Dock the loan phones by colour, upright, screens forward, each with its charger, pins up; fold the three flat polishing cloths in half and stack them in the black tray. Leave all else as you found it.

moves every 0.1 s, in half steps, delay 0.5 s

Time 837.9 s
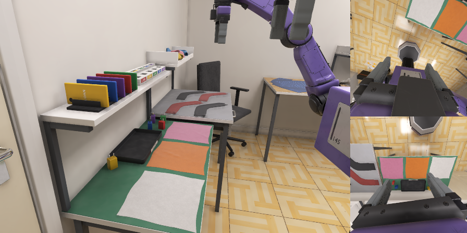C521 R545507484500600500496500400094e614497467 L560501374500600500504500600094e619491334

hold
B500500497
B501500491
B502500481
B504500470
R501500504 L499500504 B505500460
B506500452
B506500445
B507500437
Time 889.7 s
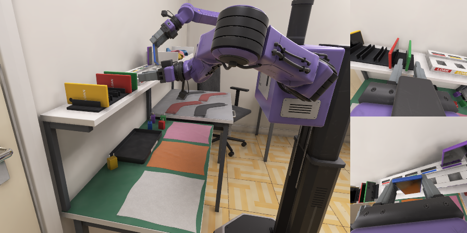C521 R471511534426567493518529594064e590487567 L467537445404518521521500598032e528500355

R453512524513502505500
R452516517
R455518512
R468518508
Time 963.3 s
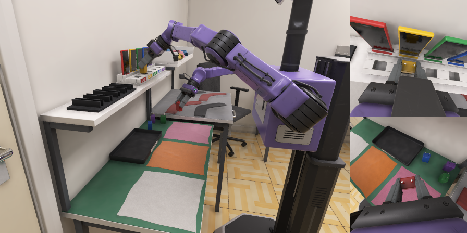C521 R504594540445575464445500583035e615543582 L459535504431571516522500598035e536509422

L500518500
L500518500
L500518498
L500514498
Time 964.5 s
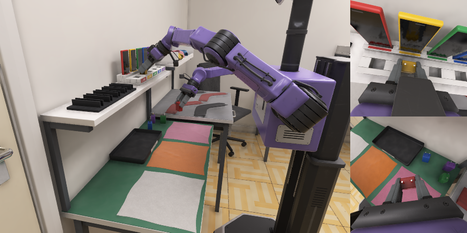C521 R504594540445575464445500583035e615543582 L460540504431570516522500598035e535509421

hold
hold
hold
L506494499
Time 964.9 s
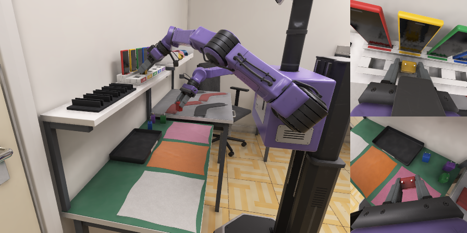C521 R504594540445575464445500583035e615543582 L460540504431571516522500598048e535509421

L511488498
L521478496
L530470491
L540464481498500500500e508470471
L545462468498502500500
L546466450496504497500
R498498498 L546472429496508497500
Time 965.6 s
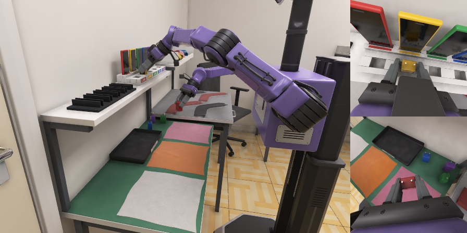C521 R504594540445575464445500583035e615543582 L461540504431570516522500598048e535509420

R497490495500504500500 L546480409495510495500
R496478489500506500500 L546486395493512495500e504464379
R492458480500512500500 L546492387493512495500e506476373
R487440471500518500500e486470497 L544496384491514494500e506486373
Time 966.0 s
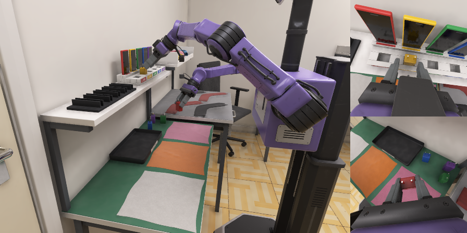C521 R504594540445575464445500583035e615543582 L467534501431570516523500597048e537504416

R483420462500526500500e476458496 L540504385489518492500e508498373
R478406453500530500500e469444492 L534514386487522492500e507512377
R477396449500532500500e462428485 L527532389486526489500e502528382
R475392447500532500500e459414478 L520546392484530489500e499542386
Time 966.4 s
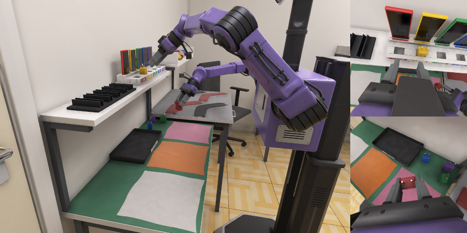C521 R504592539444575465446500584035e615542582 L475530486433572518528502596048e538496400

R475390447500532500500e459406470 L516558395482534486500e496552391
R477392447500534500500e456412465 L511566396480538486500e497560398
R477392447500534500500e454418461 L511570398478540486500e502566405
R477392447500534502500e454418453 L509572398478540486500e507568410
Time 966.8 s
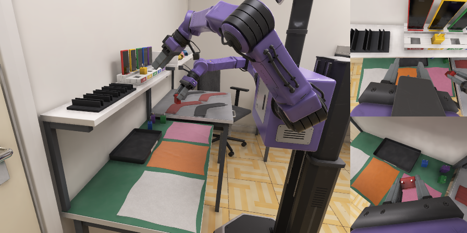C521 R501579533440575473459500591035e612536581 L481531468437575521539507592048e539495378

R475394447500534502500e456414443 L509572398478540486500e512570417
R473396446500532500500 L509570396478540486500e517568422
R466408441500530500500 L510570394478540486500e524566427
R457420435500526500500 L511570396478540486500e527564434
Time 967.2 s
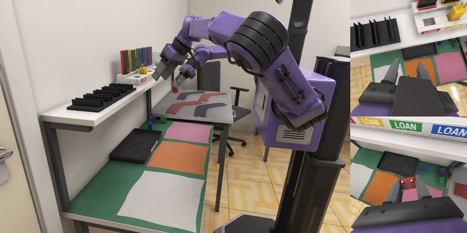C521 R497561524436576485478500597035e605521577 L484540450447581525556512582048e539503359

R445442425500522502500 L511572400480540486500
R436456419500518502500 L510570406480540488500
R426470415500516502500 L508570414480540488500
R423476412502516502500 L508570424478540488500
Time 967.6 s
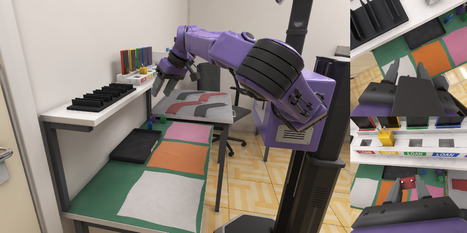C521 R493544515434576498497500600035e597507568 L485552433459588525575516565048e540514345

R422482416500514500500 L508572434478540486500
R425484421500512502500 L507572442478540486500
R431490436500510502500 L506572444480538486500
R440496452 L508572449480540488500
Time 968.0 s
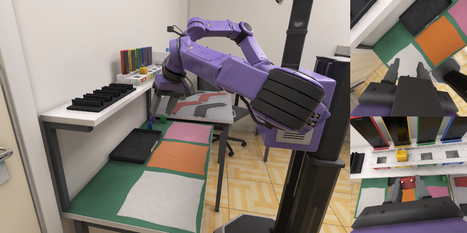C521 R484534503435576507510500599035e587496553 L487563417471593523588517544048e545525334

R448504472500504502500 L508572449480540488500
R456510488 L508570449480538488500
R460514497 L505566450480536488500
R461516501 L504558456481534490500e494520501
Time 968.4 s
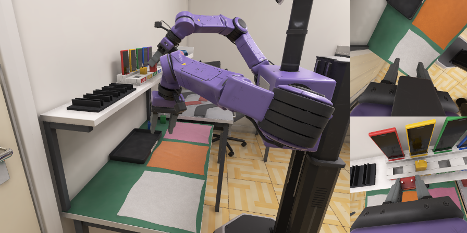C521 R471530489436576512518500598035e574492536 L488576406483597517597513520048e548531330

R465516502 L503548464485528491500
R471514501 L503534472489520494500
R478510500 L501520484
R486506501 L501510492496506499500
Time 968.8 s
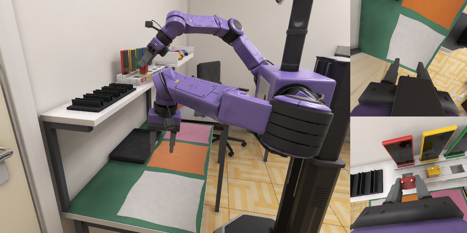C521 R462531484436576514521500598035e566494526 L489588397493599509600507496048e548534329

hold
R498502502
hold
R500500500
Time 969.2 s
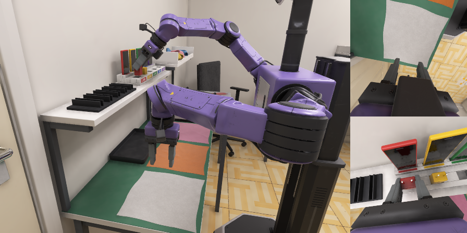C521 R457534484436576514521500598035e562497524 L490595391499600501598501480048e547537329

hold
hold
hold
hold
R502504500
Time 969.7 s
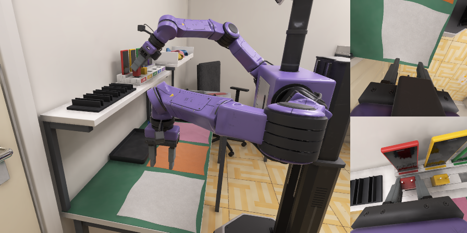C521 R455535484436575514521500598035e560498523 L490596390499600500598501479048e547537329

R502506500
R502510500
R502512500
R502514500
R500516500
R500518500
R500518500
R500516500
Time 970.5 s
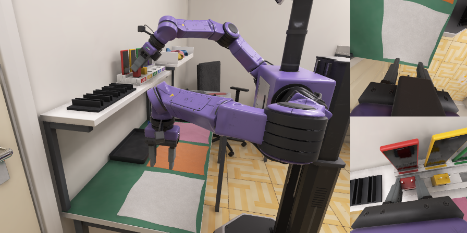C521 R455535484436575514521500598035e560498523 L490596390499600500598501479048e547537329

R502512500
hold
hold
hold
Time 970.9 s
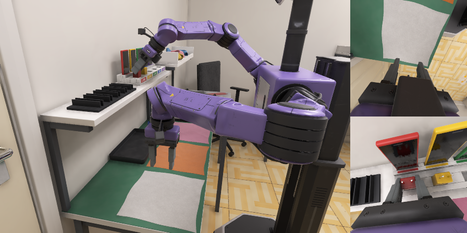C521 R455538484436575514521500598035e560499524 L490596390499600500598501479048e547537329

R500500500500500500513
hold
hold
hold
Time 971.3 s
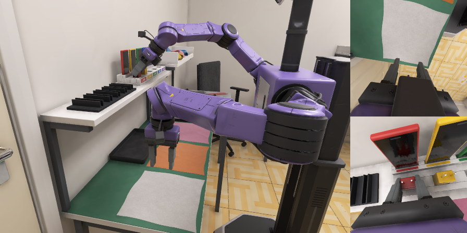C521 R456540484436575514521500598035e560499524 L490596390499600500598501479048e547537329

hold
hold
R504494499
R509488498
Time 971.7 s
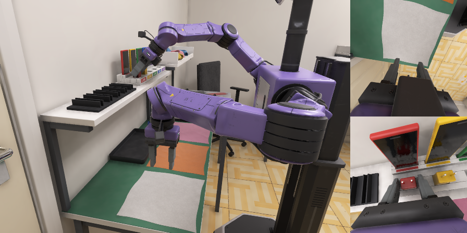C521 R456541484436575514521500598048e560499524 L490596390499600500598501479048e547537329

R519478497
R527470497
R541466498
R553468502
R567478511500498500500
R578494521500496500504
R590512531500496500500
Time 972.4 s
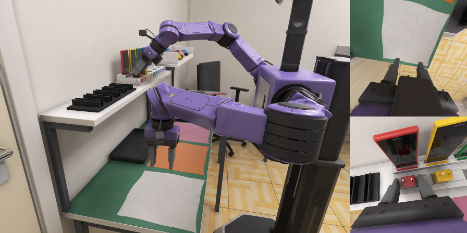C521 R457538483436575514521500598048e561499525 L490596390499600500598501479048e547537329

R596526540500494500500e572484573
R591540548500494500500
R581552554500492500500
R562566560500492500500
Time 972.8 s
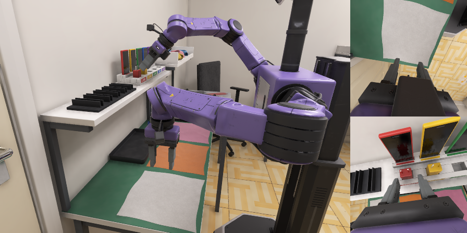C521 R466534484435575513520500598048e566495528 L490596390499600500598501479048e547537329

R545576565502492500500
R529586571502492500500
R521590573500490500500
R517594574500490500500
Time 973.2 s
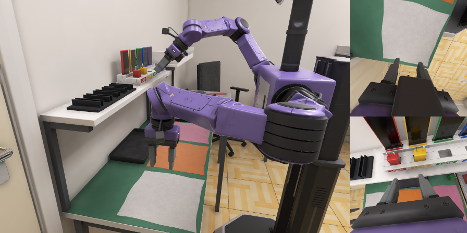C521 R481538490434574511517500599052e578492540 L490596390499600500598501479048e547537329

R515594574500490500500
R513594574500492502500
R513594574500492502500
R513594574500492502500
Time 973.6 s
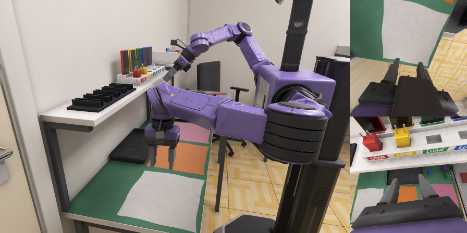C521 R489550501433574508512500599052e585496552 L490596390499600500598501479048e547537329

R514594576502490502500
R514594576502490502500
R514594576502492502500
R513592574500492502500
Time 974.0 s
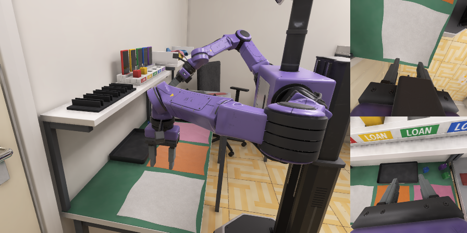C521 R491566514432573504506500600052e590505564 L490596390499600500598501479048e547537329

R507590569500492502500
R499586561500492502500
R484578552
R467568536500496500500
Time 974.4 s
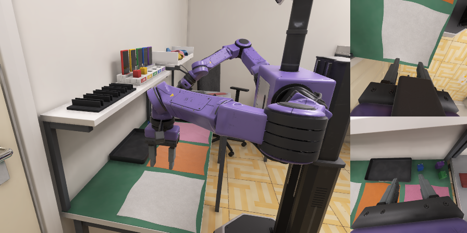C521 R493582527431572501501500600052e595516572 L490596390499600500598501479048e547537329

R451560523500496500500
R441554511
R434550506
R431546501
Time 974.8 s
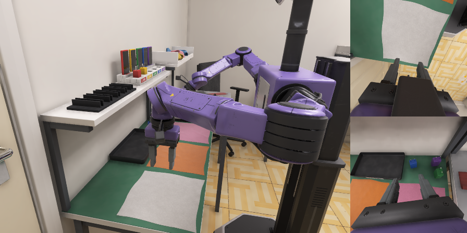C521 R494596538430571497496500600052e600527578 L490596391499600500598501479048e547537329

R429544501500498502500
R433540498
R441536499
R455526500
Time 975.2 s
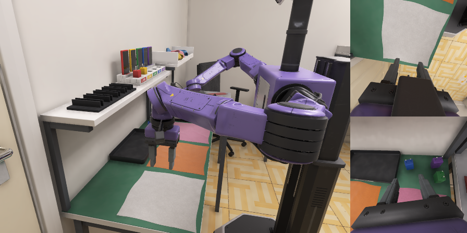C521 R486607542430572496494500600052e593529577 L490596390499600500598501479048e547537329

R469518500
R482506499
hold
hold
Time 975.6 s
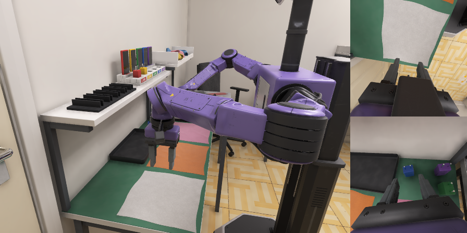C521 R474615542430571495493500600052e580531573 L490596390499600500598501479048e547537329

R500500500
hold
hold
R498502500
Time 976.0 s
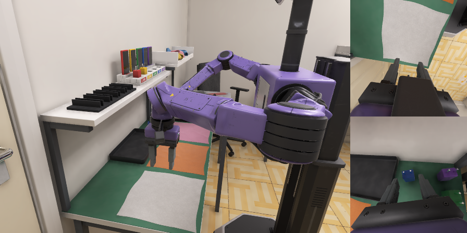C521 R469618542430571495493500600052e574533570 L490596390499600500598501479048e547537329

R494506501
R488512500500498500500
R482518499500498500497
R476524498
R472526497
R472528497
R476524498
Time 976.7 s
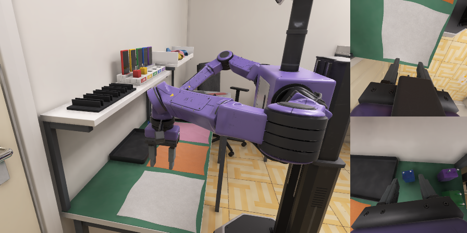C521 R469618542430571495493500600052e573533569 L490596390499600500598501479048e547537329

R482520499
R488514500
R492506500
hold
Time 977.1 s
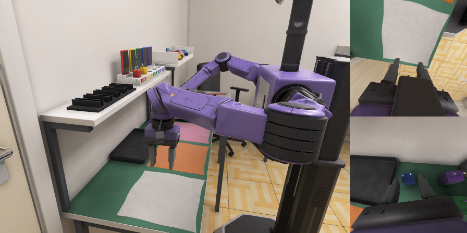C521 R465622542430571494492500600049e569535567 L490596390499600500598501479048e547537329

hold
hold
R500500500500498500460
R500500500500498500460
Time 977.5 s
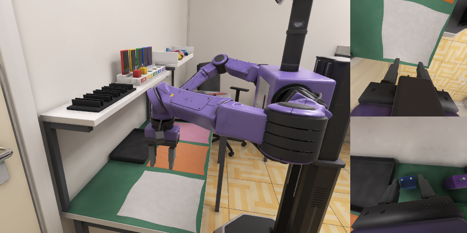C521 R462625542430571494492500600049e566538565 L490596390499600500598501479048e547537329

R500500500500500500460
R500500500500500500490
R500500500500500500490
R500498500500500500490
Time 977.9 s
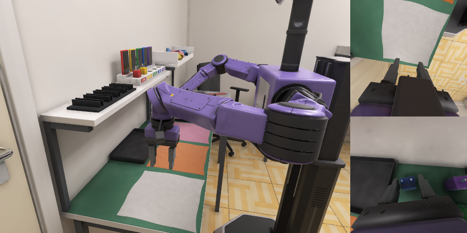C521 R461626542430571494492500600049e565538565 L490596390499600500598501479048e547537329

hold
hold
R502500500
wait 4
R500496500
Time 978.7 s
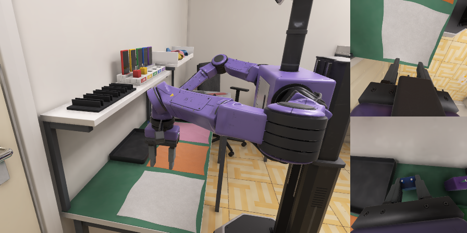C521 R461626542430571494492500600035e565538565 L490596390499600500598501479048e547537329

R500490500
R502480500
R504472499
R508464500
R513460496
R525454495
R545452490
